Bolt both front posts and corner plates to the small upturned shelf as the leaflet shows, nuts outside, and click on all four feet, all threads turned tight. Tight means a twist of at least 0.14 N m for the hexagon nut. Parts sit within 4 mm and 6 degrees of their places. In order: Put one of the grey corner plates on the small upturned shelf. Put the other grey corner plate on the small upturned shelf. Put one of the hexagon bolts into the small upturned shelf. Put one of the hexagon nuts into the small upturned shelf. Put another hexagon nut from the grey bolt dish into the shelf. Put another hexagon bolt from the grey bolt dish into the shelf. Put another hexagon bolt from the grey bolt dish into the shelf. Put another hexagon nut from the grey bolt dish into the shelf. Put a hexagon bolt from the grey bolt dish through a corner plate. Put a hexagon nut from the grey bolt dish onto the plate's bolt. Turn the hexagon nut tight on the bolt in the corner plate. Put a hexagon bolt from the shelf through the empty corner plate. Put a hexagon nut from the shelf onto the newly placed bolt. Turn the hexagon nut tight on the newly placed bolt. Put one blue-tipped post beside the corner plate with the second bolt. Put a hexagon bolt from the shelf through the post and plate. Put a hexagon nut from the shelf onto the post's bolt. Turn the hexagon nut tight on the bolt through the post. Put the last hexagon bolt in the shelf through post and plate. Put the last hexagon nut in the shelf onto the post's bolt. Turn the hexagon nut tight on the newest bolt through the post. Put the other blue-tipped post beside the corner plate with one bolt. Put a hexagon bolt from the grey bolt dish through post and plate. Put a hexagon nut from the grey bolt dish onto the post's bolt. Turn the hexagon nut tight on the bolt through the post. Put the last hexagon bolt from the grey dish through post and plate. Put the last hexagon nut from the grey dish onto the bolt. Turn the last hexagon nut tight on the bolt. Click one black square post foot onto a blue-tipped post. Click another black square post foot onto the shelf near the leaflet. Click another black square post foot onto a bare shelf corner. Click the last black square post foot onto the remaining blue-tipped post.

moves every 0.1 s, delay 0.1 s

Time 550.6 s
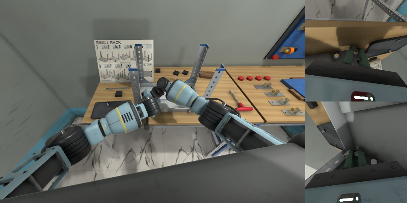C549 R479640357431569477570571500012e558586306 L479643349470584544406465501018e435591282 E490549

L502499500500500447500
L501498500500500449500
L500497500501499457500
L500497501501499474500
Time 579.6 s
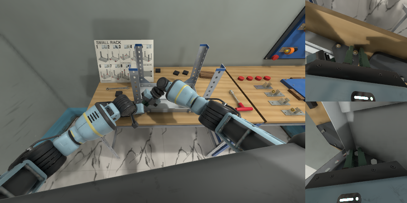C549 R479640357431569477571571500012e558586306 L480643349527586543404529501018e412599271 E490549

L499499501500499490500
hold
hold
hold
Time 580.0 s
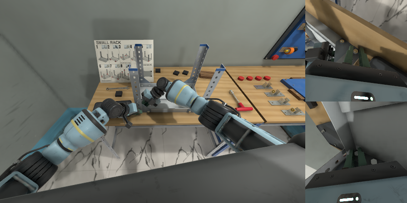C549 R478640357431569477571571500012e558586306 L480643350546578543414551500018e407602265 E490549

L501502499500501517482
L501502499500501535500
L499503500500500548500e539475539
L498502500500500553500
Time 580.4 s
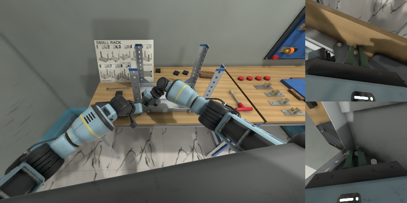C549 R479640357431569477571571500012e558586306 L480643350518588543402520501014e412599271 E490549

L498502500500500551500
L498501500500501543500
L499500500500501526500
L500501500499501506510
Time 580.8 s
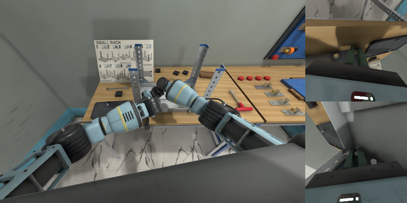C549 R478640357431569477571571500012e557586306 L479642350458579544412453500012e436589283 E490549

L501502500499501484506
L501502500500500467500e453511488
L501502500500500453500
L502499500500500446500
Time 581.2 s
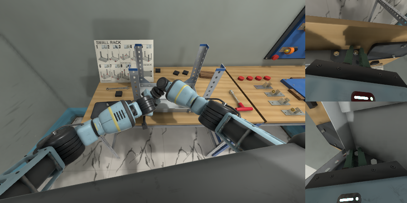C549 R478640356431569477571571500012e558586306 L479643350483588544402481501018e430591282 E490549

L501499500500500448500
L500498501500500456500e464519466
L499498501501500474500
L500500501501500493482
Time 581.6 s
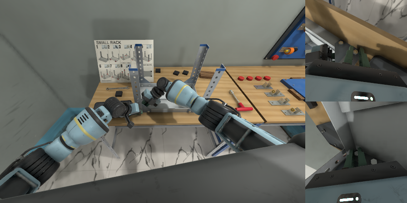C549 R479640357431569477571571500012e558586306 L480643349543580543412547501018e409601268 E490549

L501501500500500515500
L500503500499500533500
L500504499499500547500
L499504499500501553500
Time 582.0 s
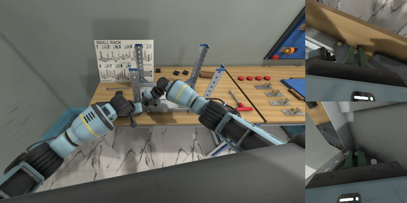C549 R479640357431569477571571500012e558586306 L480643350518588543402520501012e412598271 E490549

L498504499500501551500e561476530
L498503499499501543500e558481520
L498502499499500526500
L499503499499500506510
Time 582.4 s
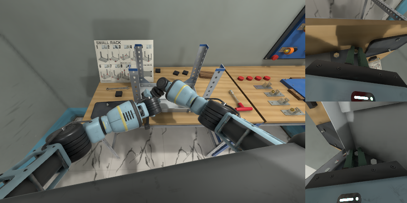C549 R478640357431569477571571500012e557586306 L479642350458579544412453500012e436589284 E490549

L500503499499501484506
L501503499499501466500
L502502500499500453500e440520476
L501500501500500447500
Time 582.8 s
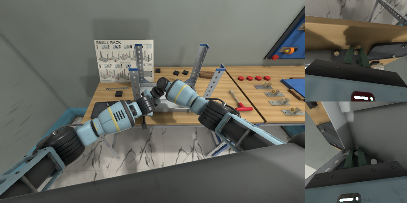C549 R479640356431569477571571500012e558586306 L480643350484589544402481501019e429591281 E490549

L501498501500500449500
L500497501500499457500e465519466
L499498501501499474500
L500500501501500493482
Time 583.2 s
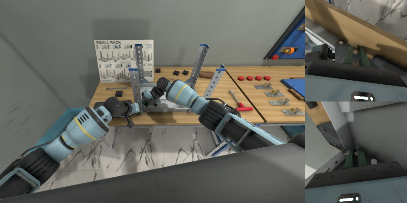C549 R479640356431569477571571500012e558586306 L480643350543580543412547500018e409601268 E490549

L501502500500501515500
L500503499499500533500
L500504499499500547500
L499504499500501554500
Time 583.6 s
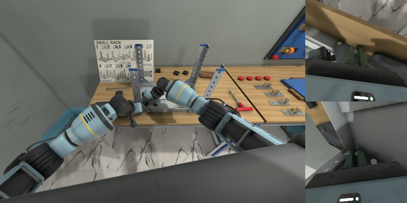C549 R479640357431569477571571500012e558586306 L480642350518588543402520501012e412598271 E490549

L498504499500501552500e562476531
L498504499499500543500
L498503499499500525500
L499503499499501506510
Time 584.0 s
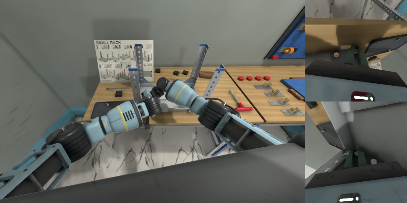C549 R478640357431569477571571500012e557586306 L479642350458579545412453500012e436589284 E490549

L500504499499501485506
L500502500499500467500
L500502500499500453500e439519477
L501499501500500447500
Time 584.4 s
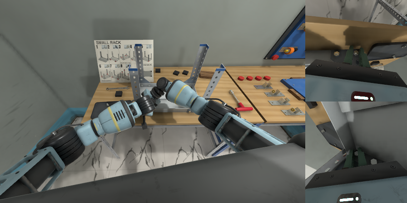C549 R478640356431569477571571500012e558586306 L480643350484589543402482501018e429591282 E490549

L501498500500499449500
L501497501501499457500
L500498501501499474500
hold
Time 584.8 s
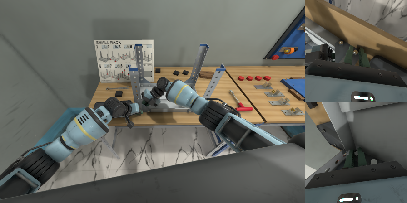C549 R479640356431569477571571500012e558586306 L480643350543579543412547501018e409601267 E490549

hold
L500501500
hold
hold
L501503500500501512500
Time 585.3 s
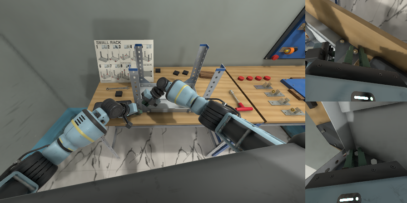C549 R479640356431569477571571500012e558586306 L480643350545578543414550501018e408602265 E490549

L501504500500501526500e516486522
L499505500500500536500e526481529
L497503500500500539500e535481530
L497500500500500537500
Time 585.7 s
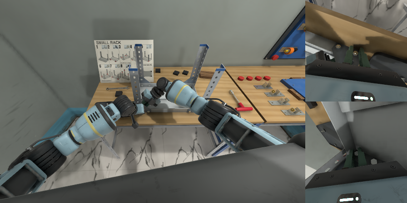C549 R478640357431569477571571500012e558586306 L480644350512589544401513502018e414597273 E490549

L498499500500499532500
L498499500500499519500
L499500500500500508482
L498500500500500508500
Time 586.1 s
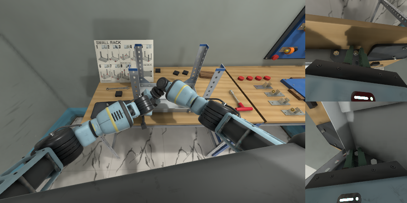C549 R478640356431569477571571500012e557586306 L479643350478587544403475501018e428592281 E490549

L500500499500500514500
L500500500499500520500
L499501500499500521500
L498502500500500513500
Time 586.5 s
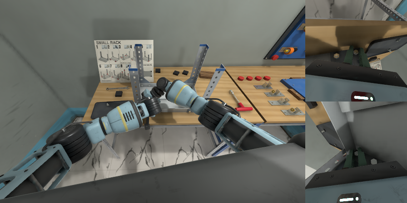C549 R478640357431569477571571500012e557586306 L478643350458580544411453500014e436590283 E490549

L500502499500501504500
hold
hold
L501504499499500482510e473504497
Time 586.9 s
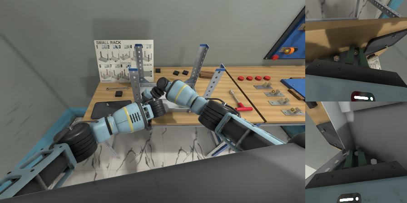C549 R479640357431569477571571500012e558586306 L479642350453576545415447501012e441589284 E490549

L502505499499500464506e449511490
L503505499499500452500e437520477
L504502500500500446500e439525466
L503497501501500448500e448524463
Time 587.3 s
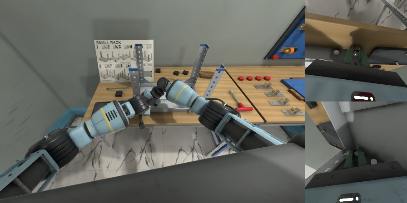C549 R479640356431569477571571500012e558586306 L480644350498590543400497501018e424593280 E490549

L501495501501500456500
L500498501501500473500
L500500501
hold
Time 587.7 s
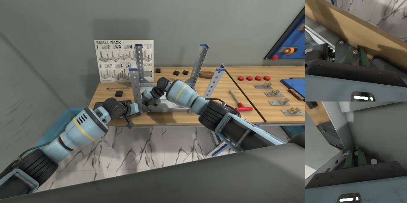C549 R479640357431569477571571500012e558586306 L480643350542580543412547501018e408601267 E490549

L501501501
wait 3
L501501501500500501482
L501502501500500511500
L500503501500500524500
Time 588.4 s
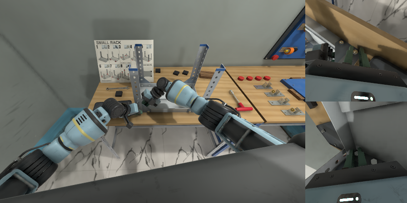C549 R479640357431569477571571500012e558586306 L480643350542580543411546501014e408601267 E490549

L499503500500500533500
L499503501500500535500
L499502501500500523500
hold
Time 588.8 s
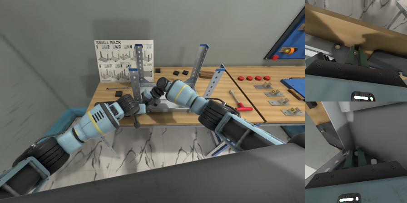C549 R479640357431569477571571500012e558586306 L480643350504590544400504501012e418595276 E490549

L499502501500501501500
hold
hold
L499502501500500512500
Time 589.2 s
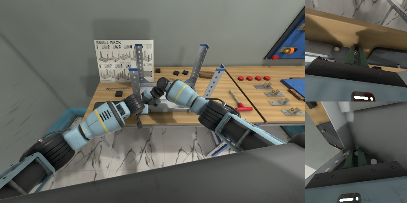C549 R479640357431569477571571500012e558586306 L480643350497590544400497501012e421594278 E490549

L498502500500500525500e530487516
L498503500499500534500
L498502500499501535500
L499501500500501523500
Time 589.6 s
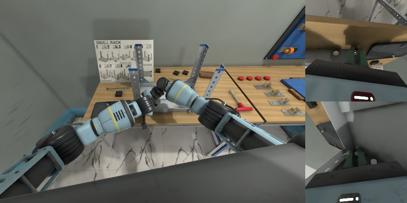C549 R479640357431569477571571500012e557586306 L479643350469584544406466500012e432590283 E490549

hold
hold
L500503500499500483510
L501504500499500465506
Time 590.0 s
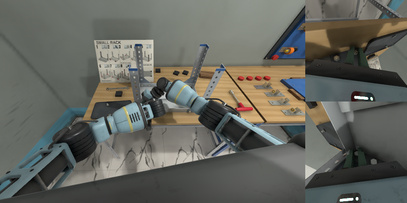C549 R479640357431569477571571500012e558586306 L479642350453576545415447501012e441588284 E490549

L503504500499500451500e437519478
L503501501500500446500e437522468
L502497501501500448500
L501496500501500456500
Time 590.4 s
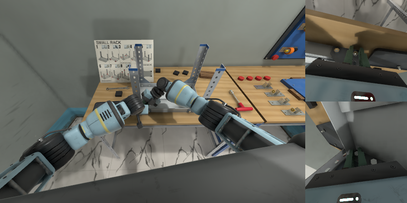C549 R479640356431569477571571500012e558586306 L480644350507590543400507501018e418595276 E490549

L500497501501500473500
L500499501
hold
hold
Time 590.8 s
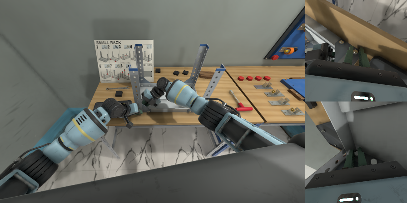C549 R479640357431569477571571500012e558586306 L480643350543579543412547501018e408601266 E490549

hold
hold
L500500500500500502482
L500502500499500512500
L500503500499500524500
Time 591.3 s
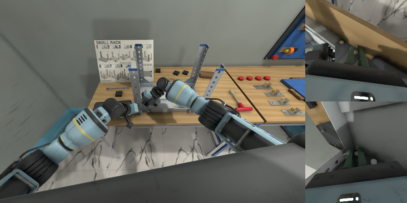C549 R479640357431569477571571500012e558586306 L480643350540581543410544501013e408601267 E490549

L500504500500500533500
L499503500500500535500e532482528
L499503500500500524500
hold
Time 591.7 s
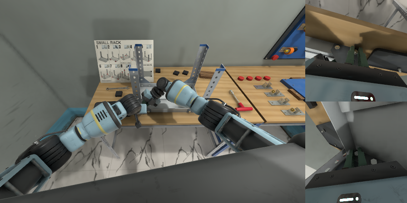C549 R478640357431569477571571500012e558586306 L479643350500590544400500500012e418595276 E490549

hold
L499503500499501513500
L499503500499501526500
L499503500499500535500
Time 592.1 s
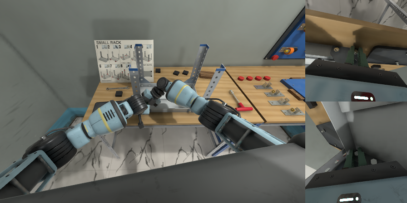C549 R479640357431569477571571500012e558586306 L479643350487589544401485501012e423593279 E490549

L499502500499501535500
L499502500499501523500
L500502500499501509500
hold
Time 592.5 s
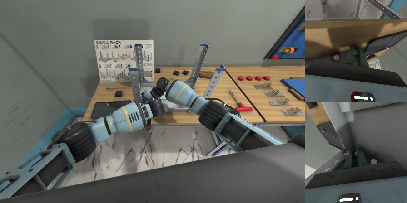C549 R478640357431569477571571500012e558586306 L478642350454577544415448500013e440589284 E490549

hold
L501503500499500484510e475504497
L502504500499500466505
L502504500499501452500
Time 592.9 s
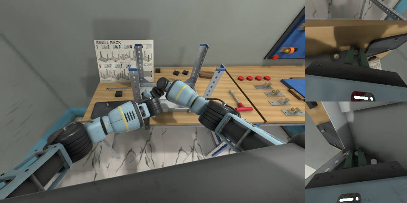C549 R478640356431569477571571500012e558586306 L479642350466583544408462501020e437589284 E490549

L503501500500500446500e437523467
L503499500500500449500
L501495501501500457500
L499497501501499474500
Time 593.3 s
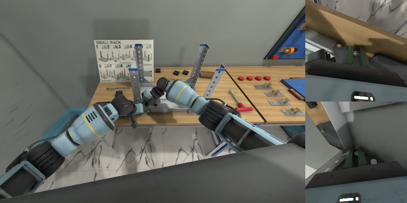C549 R479640356431569477571571500012e558586306 L481643350530585543406533501018e413598272 E490549

L499499500500499490500
hold
hold
hold
hold
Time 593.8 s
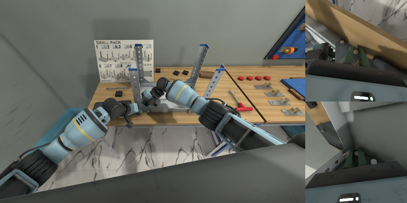C549 R479640356431569477571571500012e558586306 L480643350543579543412547501018e408601266 E490549

L500501500500500502483
L500502500500500512500
L500503500500501524500
L499503500500501534500
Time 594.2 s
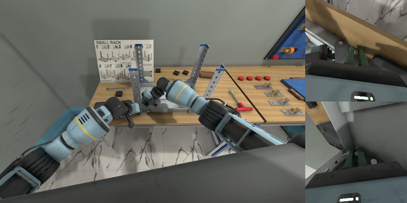C549 R479640357431569477571571500012e558586306 L480643350533584543407537501013e409600268 E490549

L499503500500500536500
L499501500500500524500
hold
hold
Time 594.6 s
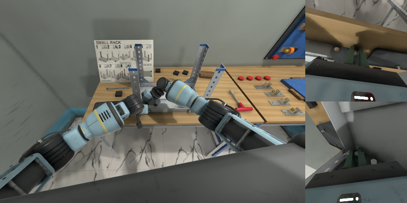C549 R478640356431569477571571500012e558586306 L479643350498590544400497501014e420595277 E490549

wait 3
L501499500
hold
hold
R499500500500500500510 L501499500500500500510
R499500500500500500504 L501499500500500500505
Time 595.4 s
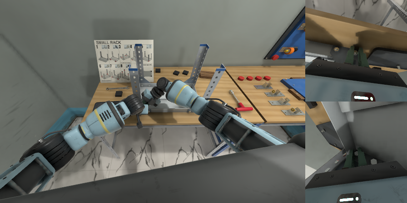C549 R479640356431569477571571500012e558586306 L480643350498590544400497501014e421595277 E490549

L501500500
hold
R502497502 L500497495e496497501
R510490507 L500489486
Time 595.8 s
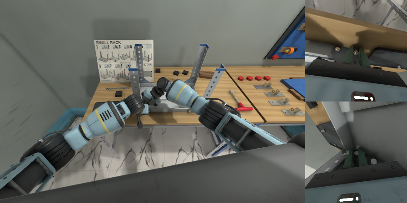C549 R479640356431569477571571500014e558586306 L480643350498590544400497501019e421595278 E490549

R518481513e512488507 L500482483500502501500
R524477515e514485508 L501479486498504502500
R523478516499503494506 L503478487495509504503
R519481515497508486500 L504479484491516507500
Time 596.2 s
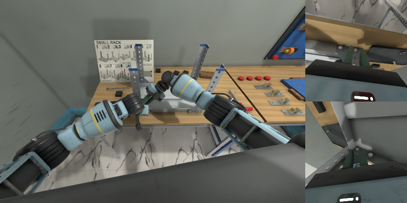C549 R487632362432569477571570499016e562582308 L480635344498591542400495505019e417593278 E490549

R514483511496512479500 L501483481488523509500
R513484507497515474500 L496483481488526509500
R514484503498517473500 L489484484488528509500
R515484499500519474500 L483486487488530508500
